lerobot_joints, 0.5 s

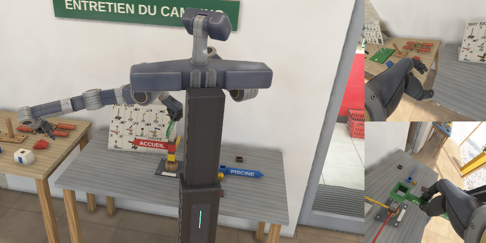R joints -24 98 -107 80 112 -107 -146, 294 64 1118, 15 1 -99, -34 -94 -6, 3, tips 16 35 124, 24 53 126, 7 53 125, -10 43 56, -22 42 51. L joints 60 71 80 39 -29 -96 -71, 314 683 1039, 15 -40 -90, -94 -35 0, 56, tips 15 -12 125, 24 -82 125, 6 -83 125, -10 -40 66, -21 -40 59. Torso joints 745. Base. Camera -1229 253 1938, 87 -13 -48, -13 -99 3
{"right_j1.pos": -23.8, "right_j2.pos": 97.7, "right_j3.pos": -107.2, "right_j4.pos": 79.6, "right_j5.pos": 112.5, "right_j6.pos": -107.1, "right_j7.pos": -146.2, "right_grip.pos": 3, "right_thumb_x.pos": 15.6, "right_thumb_y.pos": 34.8, "right_thumb_z.pos": 124.1, "right_index_x.pos": 23.7, "right_index_y.pos": 52.8, "right_index_z.pos": 126.3, "right_middle_x.pos": 6.9, "right_middle_y.pos": 53.4, "right_middle_z.pos": 125.4, "right_ring_x.pos": -10.0, "right_ring_y.pos": 43.3, "right_ring_z.pos": 55.6, "right_little_x.pos": -22.0, "right_little_y.pos": 42.0, "right_little_z.pos": 50.9, "left_j1.pos": 60.4, "left_j2.pos": 70.7, "left_j3.pos": 79.9, "left_j4.pos": 38.9, "left_j5.pos": -28.9, "left_j6.pos": -95.8, "left_j7.pos": -71.3, "left_grip.pos": 58, "left_thumb_x.pos": 14.7, "left_thumb_y.pos": -11.7, "left_thumb_z.pos": 124.5, "left_index_x.pos": 23.9, "left_index_y.pos": -82.2, "left_index_z.pos": 125.3, "left_middle_x.pos": 6.5, "left_middle_y.pos": -82.6, "left_middle_z.pos": 125.2, "left_ring_x.pos": -9.8, "left_ring_y.pos": -40.3, "left_ring_z.pos": 66.1, "left_little_x.pos": -21.1, "left_little_y.pos": -39.5, "left_little_z.pos": 59.3, "t1.pos": 744.6, "forward.pos": 0.0, "left.pos": 0.0, "turn_left.pos": 0.0}

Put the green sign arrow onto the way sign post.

{"right_j1.pos": -26.7, "right_j2.pos": 96.0, "right_j3.pos": -107.3, "right_j4.pos": 73.3, "right_j5.pos": 111.3, "right_j6.pos": -108.4, "right_j7.pos": -149.3, "right_grip.pos": 0, "right_thumb_x.pos": 17.1, "right_thumb_y.pos": 49.8, "right_thumb_z.pos": 118.7, "right_index_x.pos": 21.5, "right_index_y.pos": 43.4, "right_index_z.pos": 122.3, "right_middle_x.pos": 6.0, "right_middle_y.pos": 46.1, "right_middle_z.pos": 121.7, "right_ring_x.pos": -10.1, "right_ring_y.pos": 42.8, "right_ring_z.pos": 55.8, "right_little_x.pos": -21.5, "right_little_y.pos": 41.6, "right_little_z.pos": 51.3, "left_j1.pos": 60.4, "left_j2.pos": 70.7, "left_j3.pos": 79.9, "left_j4.pos": 38.9, "left_j5.pos": -28.8, "left_j6.pos": -95.8, "left_j7.pos": -71.3, "left_grip.pos": 58, "left_thumb_x.pos": 14.8, "left_thumb_y.pos": -11.8, "left_thumb_z.pos": 124.6, "left_index_x.pos": 24.0, "left_index_y.pos": -83.0, "left_index_z.pos": 125.1, "left_middle_x.pos": 6.5, "left_middle_y.pos": -82.4, "left_middle_z.pos": 125.1, "left_ring_x.pos": -9.8, "left_ring_y.pos": -40.3, "left_ring_z.pos": 66.3, "left_little_x.pos": -20.8, "left_little_y.pos": -39.5, "left_little_z.pos": 59.2, "t1.pos": 744.6, "forward.pos": 0.0, "left.pos": 0.0, "turn_left.pos": 0.0}
